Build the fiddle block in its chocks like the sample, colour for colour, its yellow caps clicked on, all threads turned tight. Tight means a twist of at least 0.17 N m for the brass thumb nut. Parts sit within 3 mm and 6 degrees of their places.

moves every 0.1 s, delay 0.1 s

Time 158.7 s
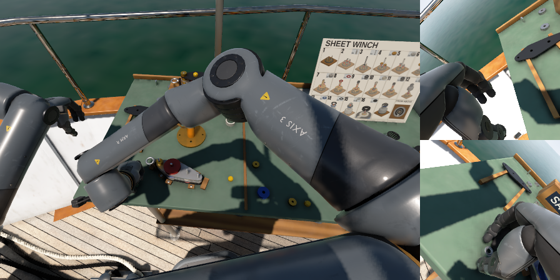C554 R436647314500600500484500599024t517527624i525567624m506568624r487540566e509548311 L391615349500600500517500402046t517485624i526422625m506422625r487460567e389597241 E490554

Rt500506500i500496500m500496500
Ri500496500m500496500
Rt500505500i500496500m500496500
Rt500505500i500496500m500496500
Rt500505500i500496500m500496500
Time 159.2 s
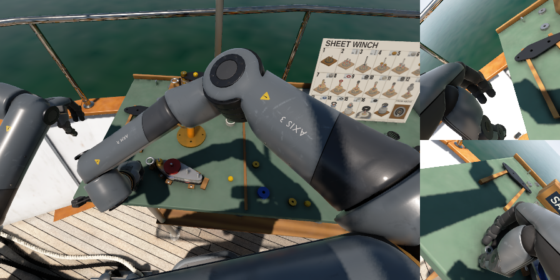C554 R436647314500600500484500599011t517534624i525562625m506562624r487540566e509548311 L391615349500600500517500402046t517485624i526422625m506422625r487460567e389597241 E490554

Rt500505500i500495500m500495500
Rt500504499i500499500m500499500
Rt501511496i500496498m500497498r500500498
Rt502518493i499493497m500494496r500500497
R500499500t502518493i499492497m500491496r500500497
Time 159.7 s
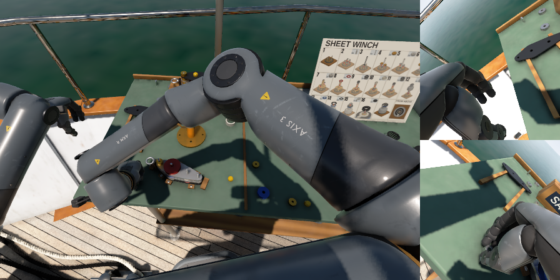C554 R436647314500600500484500599007t517537624i525560624m506561625r487540565e509548312 L391615349500600500517500402046t517485624i526422625m506422625r487460567e389597241 E490554

R500492499i499491497r500500497
R501483500500501500500t501516494m500490496r500500497
R505472500r500500497
R510464500500503500500r500500497
R523463501500507500500
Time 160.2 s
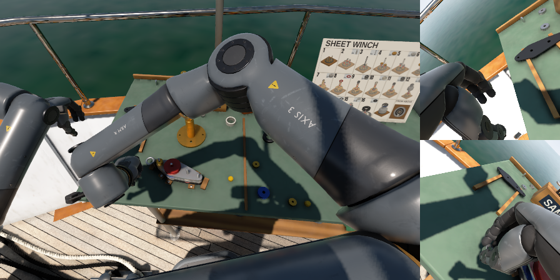C554 R438636314500600500486500599006t518538623i525560624m506561624r487540560e513540314 L391615349500600500517500402046t517485624i526422625m506422625r487460567e390597241 E490554

R535467501500510500500r500501498
R544474502500512499500
R548482502500513499500
R551490502500514499500r500501499
R553495502499515499500
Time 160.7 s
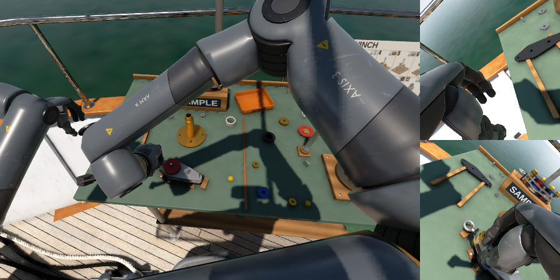C554 R458624315499600501505499600006t518538623i525560624m506561624r487541558e524530318 L391615349500600500517500402046t517485624i526422625m506422625r487460567e389597241 E490554

R553497503499515499500
R552497503500515499500
R550496502500514499500
R544497501500512499500
R528505501500508500500
